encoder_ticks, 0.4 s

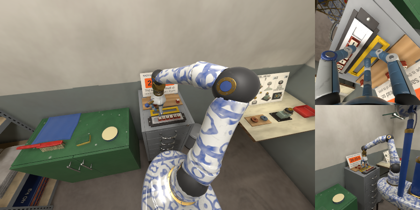R joints 46 25 66 110 -26 61 25, 458 52 65, 0 1 -100, 100 10 0, 31, tips 0 -40 147, 13 8 147, -13 8 147. Torso joints 591. Base. Head -10 48. Camera 17 137 605, 66 -12 -74, -18 -98 0
2573,2333,2798,3301,1757,2748,2330,31,0,-40,147,13,8,147,-13,8,147,591,0,0,2048,1931,2589

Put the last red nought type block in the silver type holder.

2380,2562,2748,2988,1600,2909,2086,30,0,-40,147,13,8,147,-13,8,147,591,0,0,2048,1930,2589
